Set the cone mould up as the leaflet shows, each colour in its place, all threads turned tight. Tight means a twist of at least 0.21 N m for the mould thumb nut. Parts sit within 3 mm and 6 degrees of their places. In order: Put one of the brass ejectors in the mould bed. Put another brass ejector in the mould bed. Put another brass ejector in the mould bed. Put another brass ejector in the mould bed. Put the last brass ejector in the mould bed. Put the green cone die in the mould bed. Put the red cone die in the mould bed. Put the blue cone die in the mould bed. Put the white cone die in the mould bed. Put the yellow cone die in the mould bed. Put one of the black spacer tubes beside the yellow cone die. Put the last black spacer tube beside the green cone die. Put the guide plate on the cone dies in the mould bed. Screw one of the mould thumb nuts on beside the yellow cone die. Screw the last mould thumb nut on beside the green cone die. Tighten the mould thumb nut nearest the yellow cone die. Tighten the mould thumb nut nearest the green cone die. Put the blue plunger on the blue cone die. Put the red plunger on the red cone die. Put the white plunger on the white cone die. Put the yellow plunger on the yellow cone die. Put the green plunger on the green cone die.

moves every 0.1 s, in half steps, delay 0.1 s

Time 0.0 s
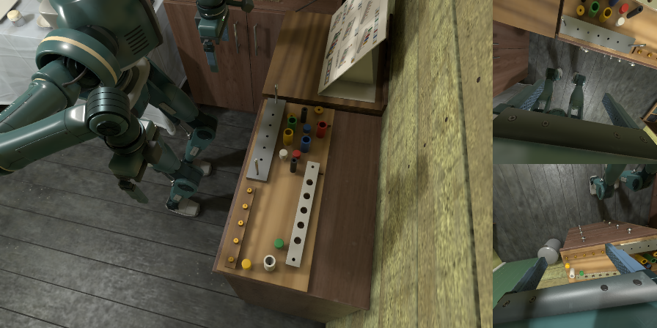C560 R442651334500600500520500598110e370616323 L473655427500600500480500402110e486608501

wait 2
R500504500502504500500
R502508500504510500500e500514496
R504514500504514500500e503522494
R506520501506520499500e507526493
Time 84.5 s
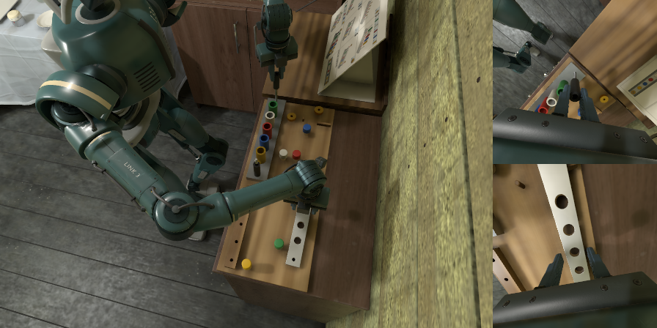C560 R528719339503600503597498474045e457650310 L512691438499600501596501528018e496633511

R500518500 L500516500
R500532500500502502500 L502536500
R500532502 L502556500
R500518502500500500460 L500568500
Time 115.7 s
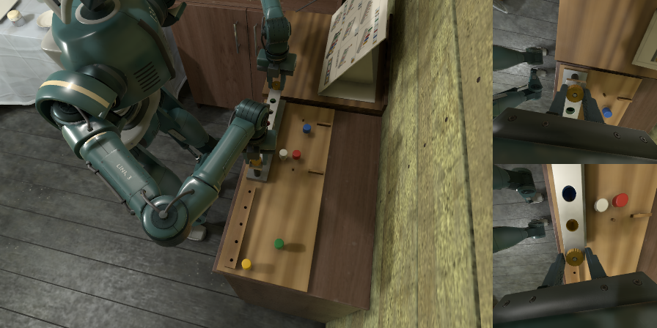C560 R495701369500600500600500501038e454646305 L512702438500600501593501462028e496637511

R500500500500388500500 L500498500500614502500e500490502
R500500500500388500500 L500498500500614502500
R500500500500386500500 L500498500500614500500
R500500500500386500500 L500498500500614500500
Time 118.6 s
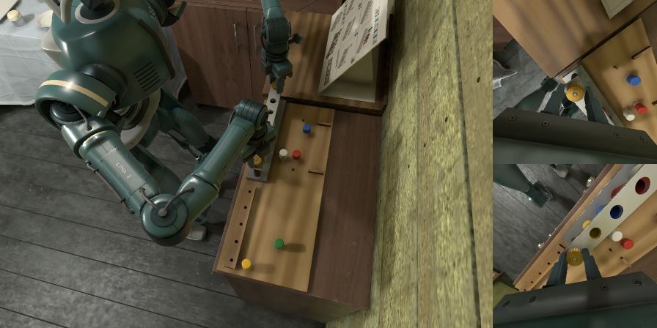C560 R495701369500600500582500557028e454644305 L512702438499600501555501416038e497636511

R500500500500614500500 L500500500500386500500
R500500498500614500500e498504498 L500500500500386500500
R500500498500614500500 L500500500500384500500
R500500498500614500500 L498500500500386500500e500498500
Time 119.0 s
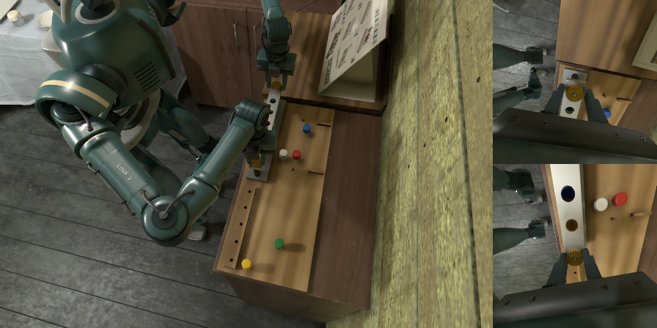C560 R495701369500600500598500479028e454646305 L512702438499600500599501484038e496637511

R500500500500614498500 L500500500500388500500
R500500500500612498500 L500500498500386500500
R500500500500612500500 L500500500502386500500
R500500498500612500500 L500500500502388500500
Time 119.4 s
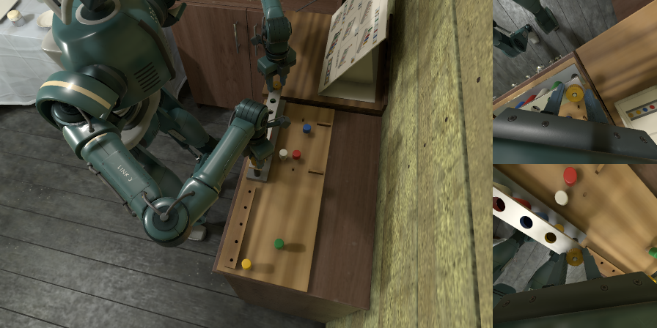C560 R495701369500600500550500413028e454648306 L512702438499600500578501563038e496638511

R500500498500614500500e498504500 L500500500500386498500
R500500500500614500500 L500500500500386498500
R500500500500614498500 L500500500500386500500
R500500500500612498500 L500500498500386500500e502500498
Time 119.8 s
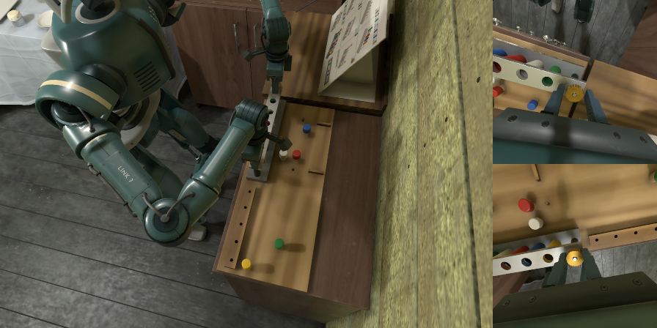C560 R495702369500600500460500408028e454651306 L512702438500600501495499600038e496640511

R500500500502612500500 L500500500500386500500
R500500500502614500500 L500500500500386500500
R500500500502614500500 L500500500500386500500
R500498500500612500500e496506499 L500500500500388500500
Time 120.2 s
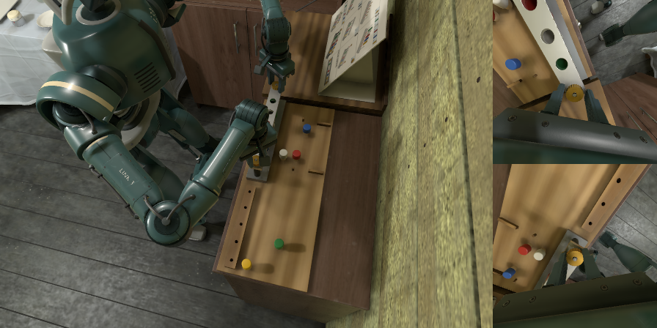C560 R495702369500600500409500458028e453654306 L512702438499600500429499571038e496640511

R500498500500604500500 L500500500500396500500
R500498500500568500500 L500500500500432500500
R500498500500526500500 L498500500500474500500
hold
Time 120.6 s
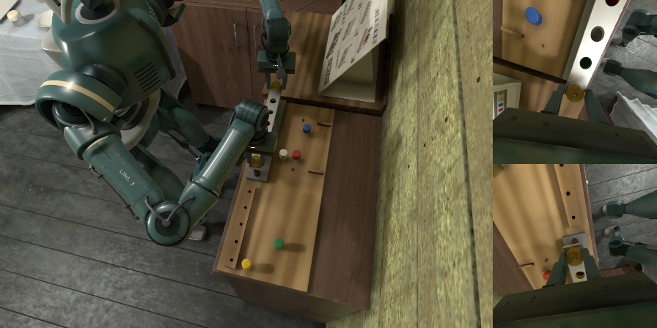C560 R495702369500600500403500526028e453655307 L512702438499600500400499509038e496641511

R500498500500500500510 L500500500500500500461
hold
hold
hold
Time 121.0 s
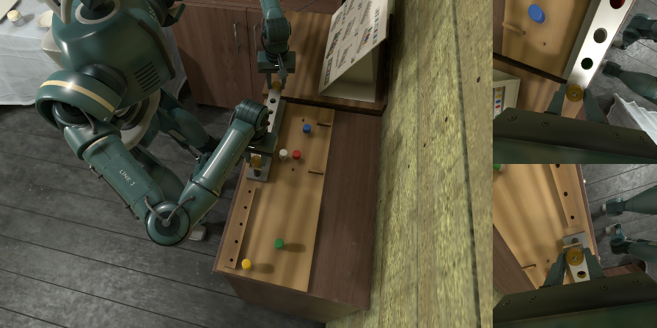C560 R495701369500600500404500528038e453655307 L512702438500600500400500507029e496641511

hold
hold
R500502500500454500500 L500500500500546500500
R500500500500408500500 L500500500500594500500
R500500500500388500500 L500500500500614500500e502490498
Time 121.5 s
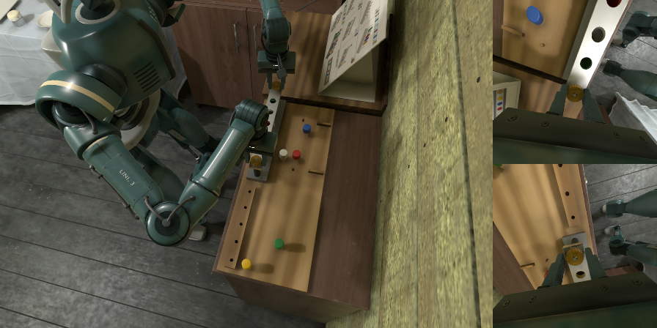C560 R495701369500600500401500516038e453655307 L512702438500600500402499519028e496641511

R500500500500388500500 L500500500500612500500
R500500500500388498500 L500500500500612500500
R500500500500388498500 L500500500500614500500
R500500500500386500500 L500500500500614500500
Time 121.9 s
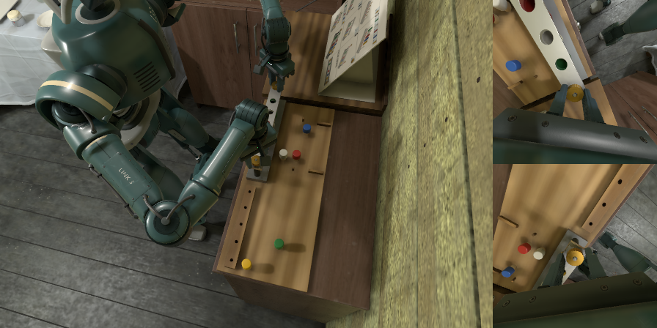C560 R495701369501600500428501431038e453652306 L512702438499600500457499590028e496640511

R500500500498386500500 L500500500500614500500e502490498
R500500500500388500500 L500500500500614500500
R500500500500386500500 L500500500500614500500
R500500498500386500500e502482498 L500500500500614500500
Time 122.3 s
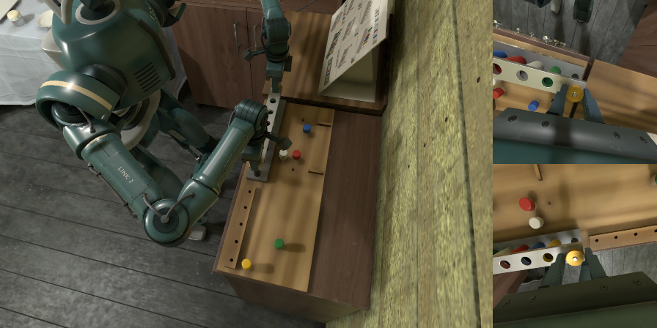C560 R495702369500600500503500400038e454650306 L512702438499600500538500592028e496638511

R500500500500386500500 L500500500500616500500
R500500500500388500500 L500500500500614500500
R500500500500386500500 L500500500500614500500
R500500500500388500500 L500500500500612500500e502488498
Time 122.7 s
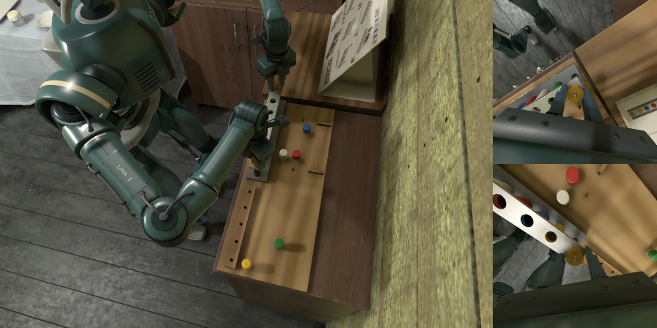C560 R495701369500600500569500428038e454647305 L512702438499600500590501543028e496638511

R500500500500386500500 L500498500500616500500
R500498500500386498500 L500498500500616500500
R500498500500386498500 L500498500500616500500
R500500500498386500500 L500498500500614500500
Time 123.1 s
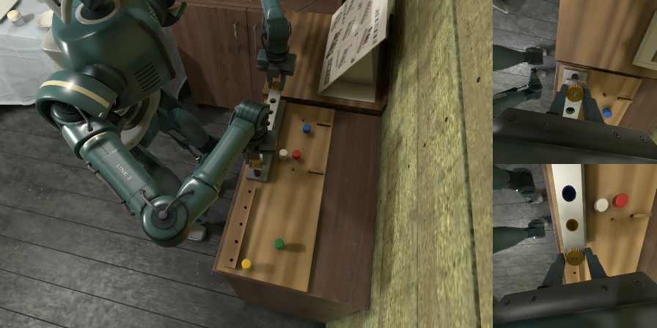C560 R495701369500600501600500502038e454646305 L512702438499600500593501462028e496637511

R500500500498388500500 L500498500500612500500
R500500500500388500500 L500498500500612500500
R500500500500386500500 L500498500500616500500e502488498
R500500500500384500500e502486500 L500498500500616500500
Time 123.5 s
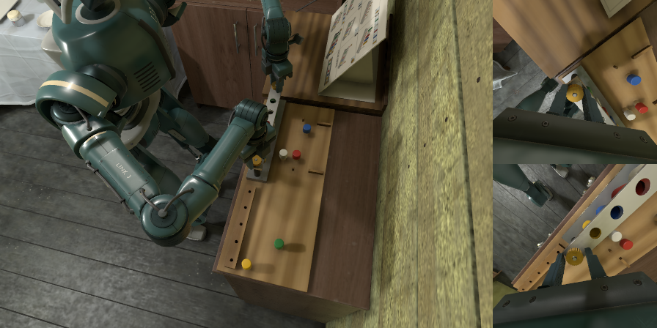C560 R495701369500600500567499574038e454644305 L512702438499600501535501406028e496637511

R500500500498386500500 L500498500500614500500
R500500500498386500500 L500498500500614500500
R500500500500386500500 L500498500500614500500
R500500500500388500500 L500498500500614500500
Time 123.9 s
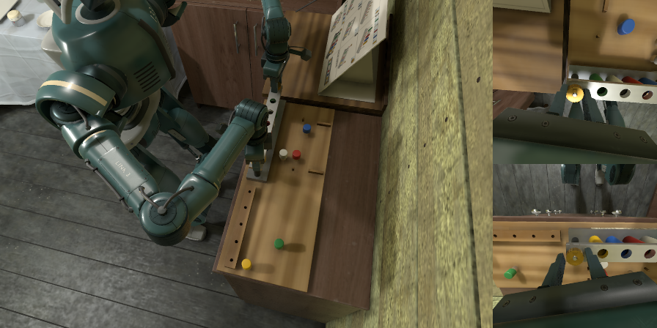C560 R495701369500600500489500599038e455642305 L512702438499600501453500412028e497635510

R500500500500394500500 L500498500500608500500
R498500500500432500500 L500498500500570500500
R500500500500474500500
L500498500500504500500
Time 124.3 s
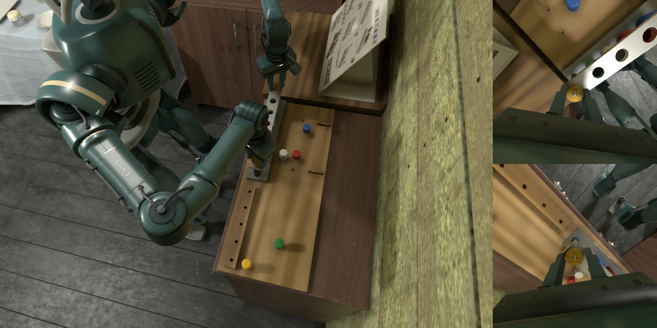C560 R495701369500600501427500568038e455641305 L512702438500600501407500464028e497635511

R500500500500500500462 L500498500500500500510
hold
hold
hold
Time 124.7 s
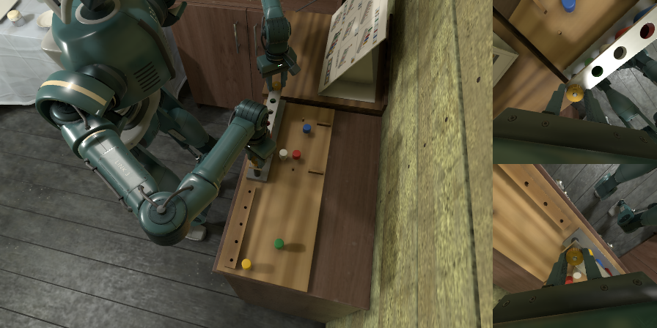C560 R495701369500600501427500568029e455641305 L512702438500600500406500465038e497635511

hold
hold
R500500500500546500500 L500500500500454500500
R500500500500592500500 L500500500500408500500e500496502
R500500500500610500500e500500500 L500500500500388500500
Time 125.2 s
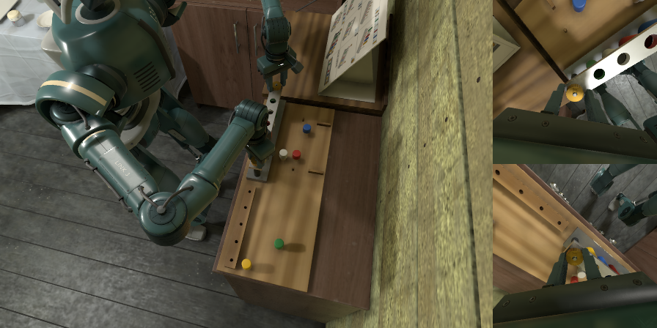C560 R495701369500600500452500588028e455642305 L512702438500600501422500437038e497635511

R500500500500614500500 L500500500500386500500
R500500500500614500500 L498500500500386500500
R500500500500614500500 L498500500500386500500
R500500500500614500500 L500500500500384500500
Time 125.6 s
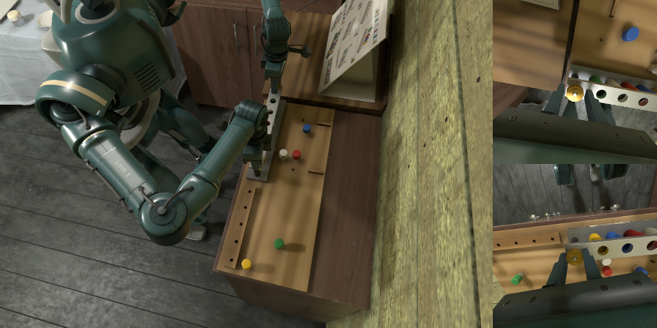C560 R495702369500600500533500594028e455643305 L511702438499600501495501400038e497635511

R500500500502612500500 L500500500500386500500
R500500500502612500500 L500500500500386500500
R500500500502614500500 L500500500500386500500e500502500
R500498500502616500500e498504498 L500500500500386500500
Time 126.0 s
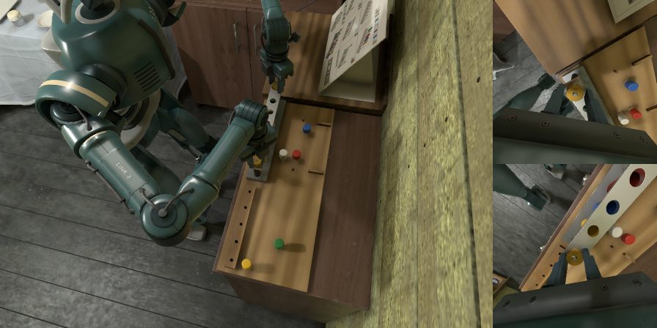C560 R495702369500600500587500549028e454644305 L512702438499600501563501423038e497637511

R500498500502614500500 L500500500500388500500
R500498500500614500500 L500500500500386498500
R500498500500612500500 L500500500500386498500
R500498500500614500500 L500500500500384500500e500500500
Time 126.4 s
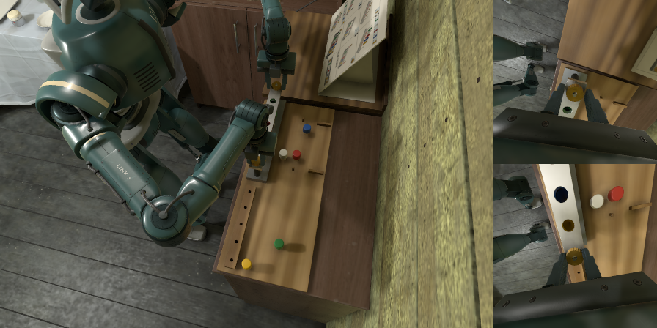C560 R495702369500600500591500459028e454646305 L512702438500600501600500506038e496638511

R500498500500612500500 L500500500500388500500
R500498500500612498500 L500500500500388500500
R500498500500616500500 L498500500500386500500
R500498500500614500500 L500500500500386500500
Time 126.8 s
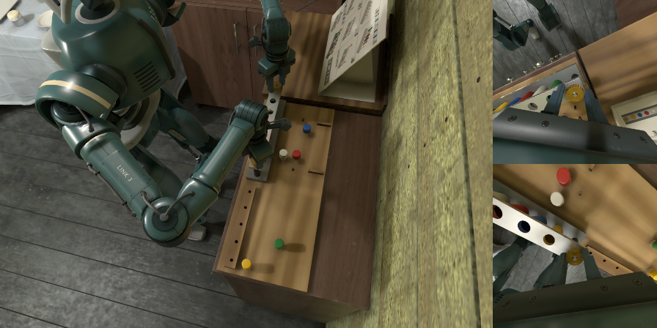C560 R495702369500600500541500409028e454648306 L512702438499600501571500571038e496638511

R500498500500612500500 L500500500500386500500e500500500
R500498500500612500500 L500500500500386500500
R500498500500612498500e498504498 L500500500500386500500
R500498500500614498500 L500500500500386500500
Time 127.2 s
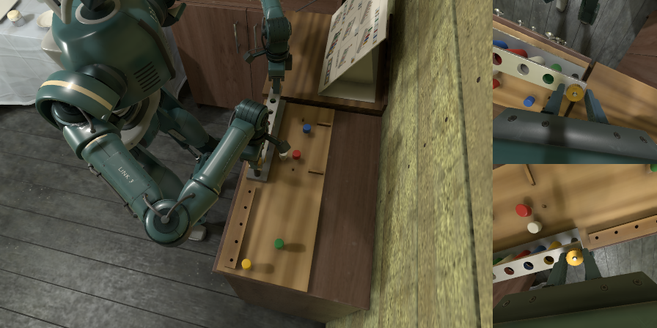C560 R495702369500600500461500408028e454651306 L512702438499600500495500600038e496639511

R500498500502614500500 L500500500500388500500
R500498498502614500500 L500500500502386500500
R500498498500614500500 L498500500502386500500e502500498
R500498498500614500500 L500500498500386500500
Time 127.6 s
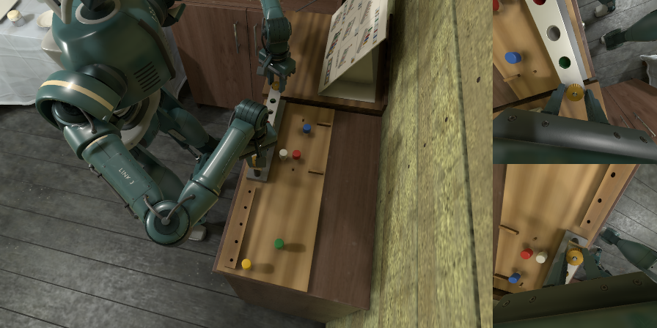C560 R495702369500600500403500477028e453654306 L512702438499600501417499555038e496640511

R500498498500606500500 L500500500500394500500
R500498498500566500500 L500500500500432500500
R500498498500526500500
hold
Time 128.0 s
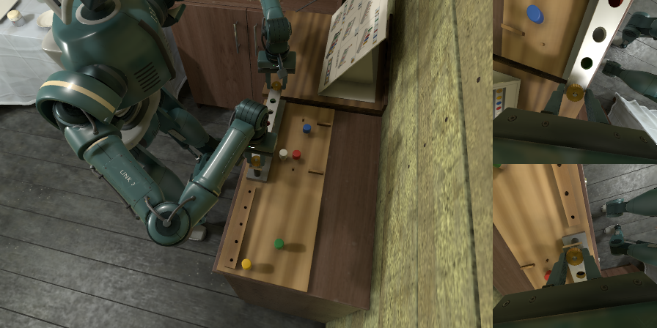C560 R495702369500600500404500527028e453656307 L512702438499600500400499507038e496641511

R500498498500500500510 L500500500500500500462
hold
hold
hold
